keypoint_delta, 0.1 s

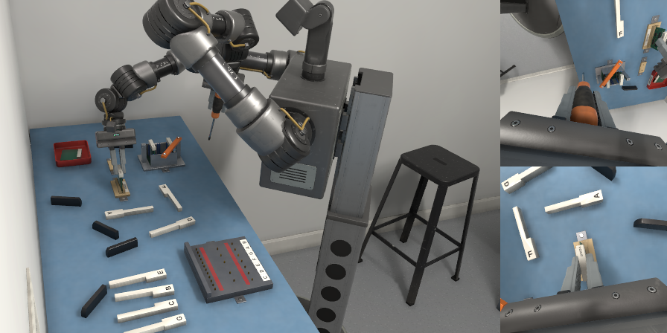R -322 823 1332, 16 90 -40, -93 0 -37, 11. L -44 623 1406, -15 95 28, -99 -16 3, 29. Base. Camera 892, 4 50 86, 100 -9 0

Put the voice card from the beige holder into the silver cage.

R500492500490500496510500504 L500500500528504499472495501 B500500500
